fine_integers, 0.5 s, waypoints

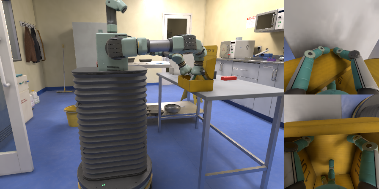R 589 -37 817, -2 0 -100, -80 60 2, 98, tips 0 -60 146, 46 26 147, -51 29 146. L 638 135 826, 54 -3 -84, 73 52 45, 19, tips 0 14 147, 13 -7 146, -20 -12 148. Base. Camera 9 -1133 1071, 17 95 -25, 98 -17 -1
58904,-3725,81687,14022,-27944,-169,9826,0,-5960,14631,4629,2625,14676,-5111,2864,14602,63785,13488,82642,12908,22610,3401,1890,0,1394,14666,1288,-696,14649,-2032,-1233,14787,0,0,0

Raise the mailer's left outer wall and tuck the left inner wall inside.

58630,-3789,80592,14012,-27778,-277,10259,0,-5956,14713,5130,2930,14664,-5060,2923,14672,63888,13508,83900,12897,22621,3401,1038,0,-794,13320,-1402,754,12649,1295,831,12641,-4,6,2
